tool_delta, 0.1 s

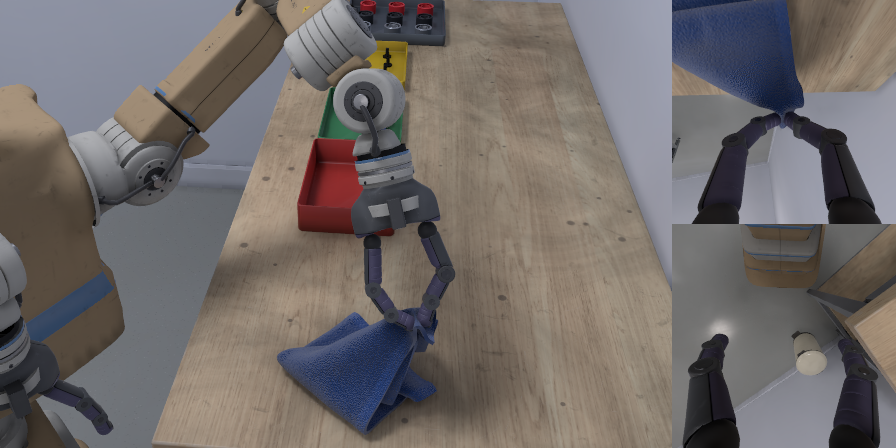R -301 635 487, 0 100 0, 78 0 63, 126, tips 0 -74 146, 0 74 147. L 87 564 621, 22 87 -45, 98 -19 10, 1, tips 0 7 146, 0 -10 146. Camera 1603, 0 58 81, 100 0 0

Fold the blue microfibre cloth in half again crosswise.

R500500500500500500500 L491499463501493499499t500468478i500544467
